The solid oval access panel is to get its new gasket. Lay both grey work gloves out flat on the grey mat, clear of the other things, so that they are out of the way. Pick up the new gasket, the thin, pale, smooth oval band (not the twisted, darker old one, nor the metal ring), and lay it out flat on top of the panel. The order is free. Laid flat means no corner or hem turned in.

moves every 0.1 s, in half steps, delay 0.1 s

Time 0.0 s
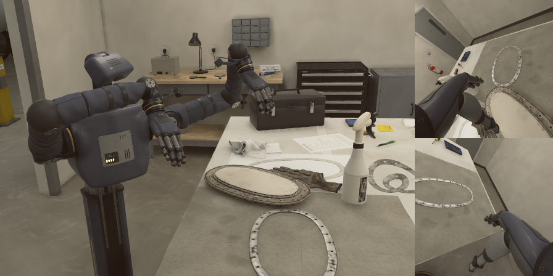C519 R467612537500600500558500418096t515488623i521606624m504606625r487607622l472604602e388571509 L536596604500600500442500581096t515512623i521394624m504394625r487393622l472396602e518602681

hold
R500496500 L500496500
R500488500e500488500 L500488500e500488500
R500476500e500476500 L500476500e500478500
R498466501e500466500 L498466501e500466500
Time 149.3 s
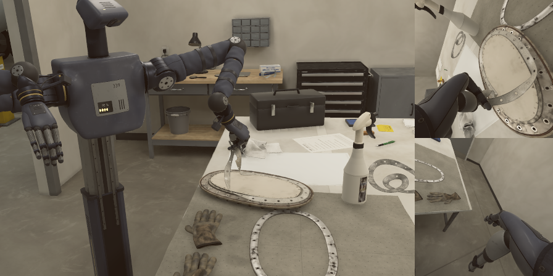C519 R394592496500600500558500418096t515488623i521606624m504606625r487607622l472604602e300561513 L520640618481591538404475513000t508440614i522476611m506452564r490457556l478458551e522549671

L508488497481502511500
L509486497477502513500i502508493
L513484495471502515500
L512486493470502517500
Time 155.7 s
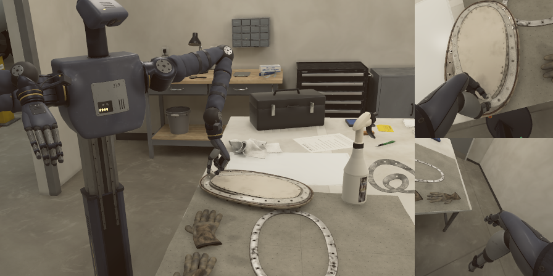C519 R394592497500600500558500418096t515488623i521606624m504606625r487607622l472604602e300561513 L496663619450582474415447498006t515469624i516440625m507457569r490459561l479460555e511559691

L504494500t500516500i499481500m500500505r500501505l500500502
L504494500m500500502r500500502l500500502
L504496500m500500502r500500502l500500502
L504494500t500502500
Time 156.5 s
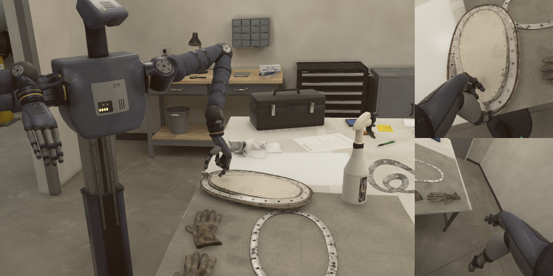C519 R393592497500600500558500418096t515488623i521606624m504606625r487607622l472604602e300561513 L498661619450582474415448498032t515486625i515421625m507457575r490460567l479461559e509557692

L503496501
hold
hold
hold
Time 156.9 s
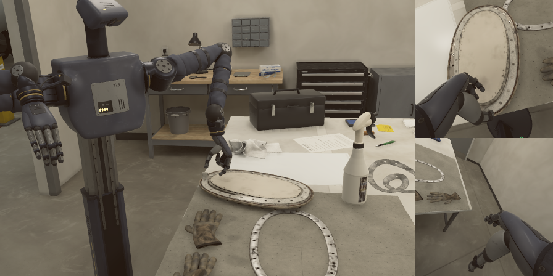C519 R393592497500600500558500418096t515488623i521606624m504606625r487607622l472604602e300561513 L498660619450582474415447498032t515486625i515421625m507457575r490460567l479461560e509556693

hold
hold
hold
L495496517499508496500t500506500i500493500
L492492535498516494500t500515500i500485500
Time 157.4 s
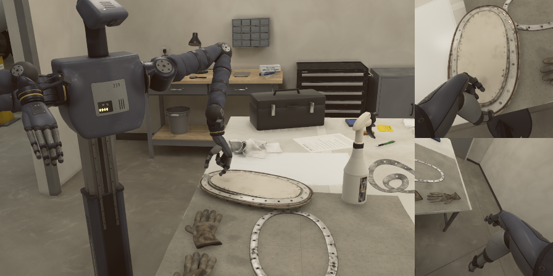C519 R394592497500600500558500418096t515488623i521606624m504606625r487607622l472604602e300561513 L498660619450583474415448499032t515486625i515421625m507457575r490460567l479461560e508555693

L488492543498518494500
L488492543497520492500
L488494543497520492500
L491498544497520492500
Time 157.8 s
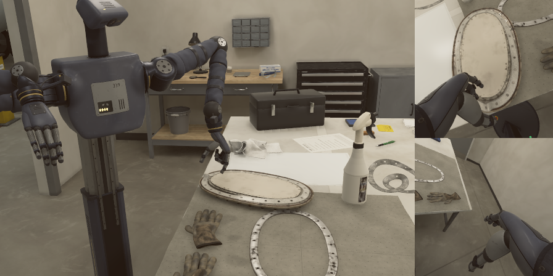C519 R393592497500600500558500418096t515488623i521606624m504606625r487607622l472604602e300561513 L496658629451585480413453512054t515500625i515406625m507457575r490460567l479461560e502547697

L491502544498520494500
L491502544498520494500
L490504542497520492500
L489506540497518492500
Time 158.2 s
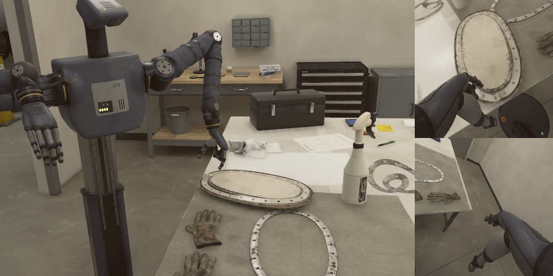C519 R394592497500600500558500418096t515488623i521606624m504606625r487607622l472604602e300561513 L494659638453587486413457526054t515501625i515406625m507457575r490460567l479461560e496542700

L492506535498516494500
L493506528500512496500
L497504514501506497500
L499500503500502500500
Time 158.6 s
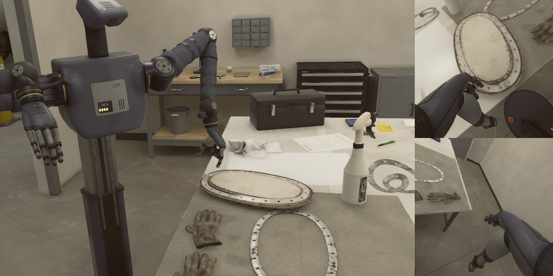C519 R393592497500600500558500418096t515488623i521606624m504606625r487607622l472604602e300561513 L492660645455589490415461536054t515501625i515406625m507457575r490460567l479461560e493540702

L500500500
hold
L500502500
L500510500
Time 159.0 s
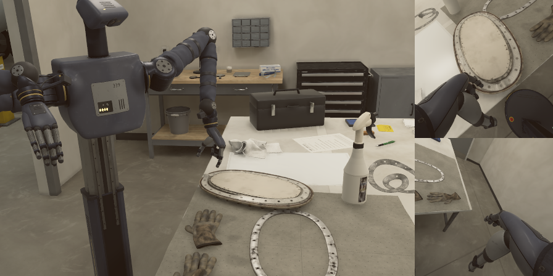C519 R394592497500600500558500418096t515488623i521606624m504606625r487607622l472604602e300561513 L492660645455589490415461536054t515501625i515406625m507457575r490460567l479461560e493540702

L500520500
L500524500
L500520500
L500512500
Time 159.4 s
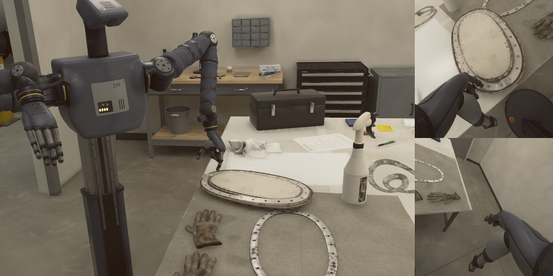C519 R394592497500600500558500418096t515488623i521606624m504606625r487607622l472604602e300561513 L492665645455589490415461536054t515501625i515406625m507457575r490460567l479461560e494545703

L500506500
L501502502
hold
L504500505
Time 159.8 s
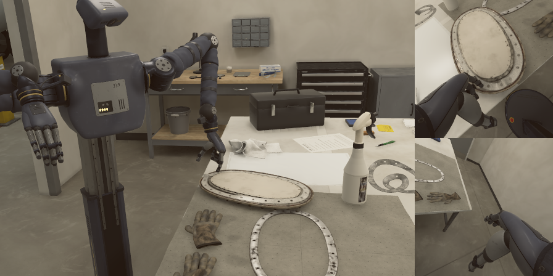C519 R393592497500600500558500418096t515488623i521606624m504606625r487607622l472604602e300561513 L492666646455589490415461536054t515501625i515406625m507457575r490460567l479461560e495546703

L505500509
L506500511
L505500509
L505500507
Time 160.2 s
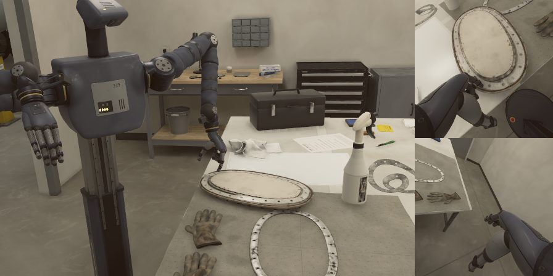C519 R394592497500600500558500418096t515488623i521606624m504606625r487607622l472604602e300561513 L493666647455589490415461536054t515501625i515406625m507457575r490460567l479461560e494545703

L502500506
L501498504
L501494502
L500484500
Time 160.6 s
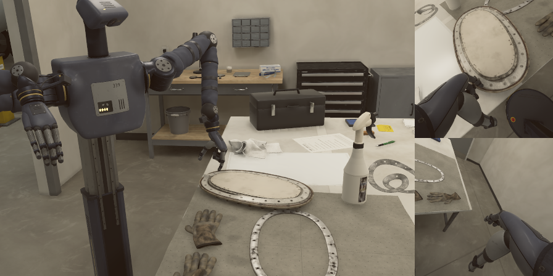C519 R394592497500600500558500418096t515488623i521606624m504606625r487607622l472604602e300561513 L494665648455589490415461536054t515501625i515406625m507457575r490460567l479461560e493544703

L500474500
L500464500
L499460498
L499474498
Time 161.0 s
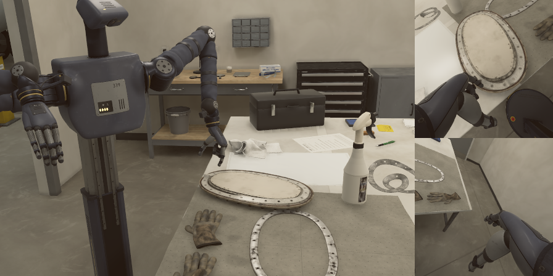C519 R394592497500600500558500418096t515488623i521606624m504606625r487607622l472604602e300561513 L494658648455589490415461536054t515501625i515406625m507457575r490460567l479461560e491536701

L500492500
hold
hold
hold
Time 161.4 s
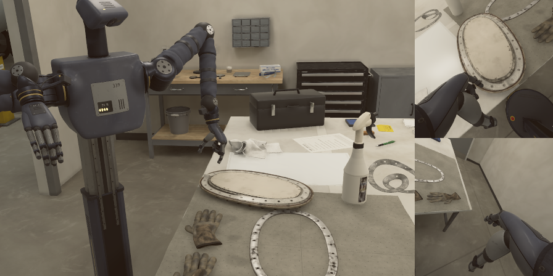C519 R394592497500600500558500418096t515488623i521606624m504606625r487607622l472604602e300561513 L494657648455589490415461536054t515501625i515406625m507457575r490460567l479461560e491535701

L500514496
L499526492
L499530492
L501528491
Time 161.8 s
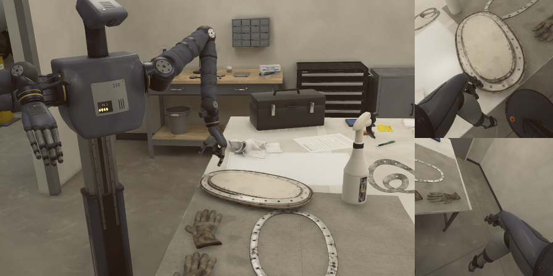C519 R393592497500600500558500418096t515488623i521606624m504606625r487607622l472604602e300561513 L494661647455589490415461536054t515501625i515406625m507457575r490460567l479461560e493541702

L502524493
L499518498
L498510501
L500504500
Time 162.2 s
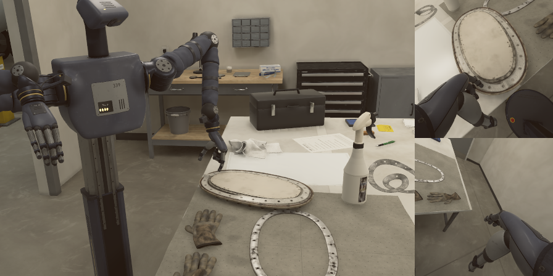C519 R394592497500600500558500418096t515488623i521606624m504606625r487607622l472604602e300561513 L494665646455589490415461536054t515501625i515406625m507457575r490460567l479461560e495545702

L503500503
L508500505
L511500507
L514500508
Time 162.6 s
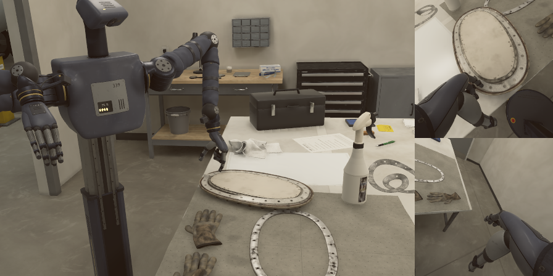C519 R393592497500600500558500418096t515488623i521606624m504606625r487607622l472604602e300561513 L495666647455589490415461536054t515501625i515406625m507457575r490460567l479461560e495545702

L514500510
L512500508
L506500504
hold
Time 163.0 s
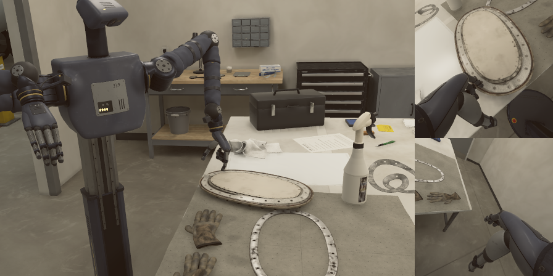C519 R393592497500600500558500418096t515488623i521606624m504606625r487607622l472604602e300561513 L498666649455589490415461536054t515501625i515406625m507457575r490460567l479461560e495544701

hold
L497494499
L494488496
L488490492
L482498485
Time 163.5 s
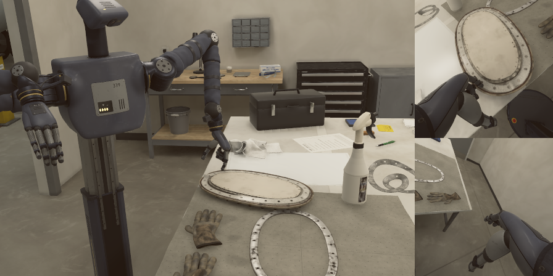C519 R394592497500600500558500418096t515488623i521606624m504606625r487607622l472604602e300561513 L497664648455589490415461536054t515501625i515406625m507457575r490460567l479461560e495543701

L488506490
L496512495
L500512500
hold
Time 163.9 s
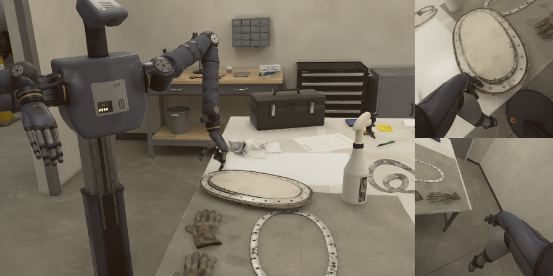C519 R393592497500600500558500418096t515488623i521606624m504606625r487607622l472604602e300561513 L495666646455589490415461536054t515501625i515406625m507457575r490460567l479461560e495546702

L501502502
L501502504i500499500
L503502508
L506500511
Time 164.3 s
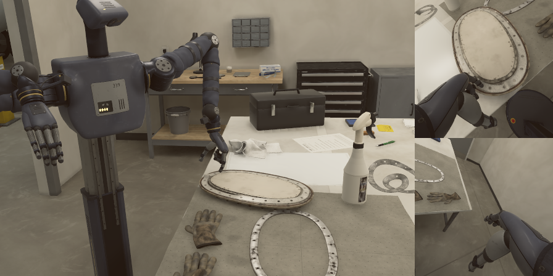C519 R393592497500600500558500418096t515488623i521606624m504606625r487607622l472604602e300561513 L495666647455589490415461536054t515501625i515406625m507457575r490460567l479461560e495546702

L507500512
L506502511
hold
L501500504i499499500
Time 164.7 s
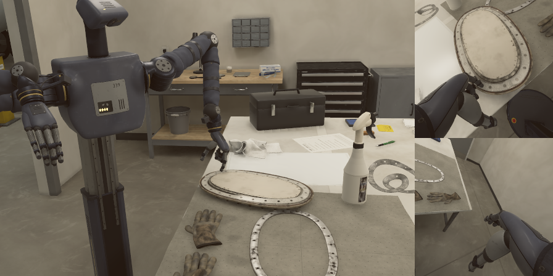C519 R394592497500600500558500418096t515488623i521606624m504606625r487607622l472604602e300561513 L496666649455589490415461536054t515501625i516406626m507457575r490460567l479461560e494545702

L501500502
hold
hold
L500496500
L500490500
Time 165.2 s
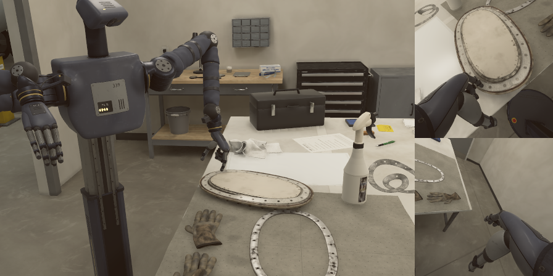C519 R393592497500600500558500418096t515488623i521606624m504606625r487607622l472604602e300561513 L496666649455589490415461536055t515501625i515406626m507457575r490460567l479461560e494544702

L498482494
L494474489
L485472482
L482474479
